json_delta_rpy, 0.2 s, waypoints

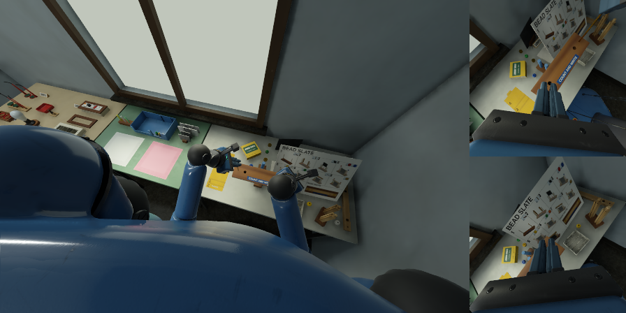R 409 -148 360, 56 -36 -74, -67 -72 -16, 6. L 405 101 360, 42 -47 -77, -87 -45 -20, 6. Base. Camera 94 19 974, 48 14 -87, 29 -96 0

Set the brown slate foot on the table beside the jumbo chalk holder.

{"right": {"position": {"x": -34.2, "y": 11.8, "z": -31.0}, "rotation": {"roll": -0.1, "pitch": 2.1, "yaw": -2.5}, "grip": 0.00}, "left": {"position": {"x": -22.4, "y": 11.1, "z": -32.1}, "rotation": {"roll": -0.2, "pitch": 2.1, "yaw": -3.0}, "grip": 0.00}, "base": {"forward": 0.0, "left": 0.1, "turn_left": 0.0}}
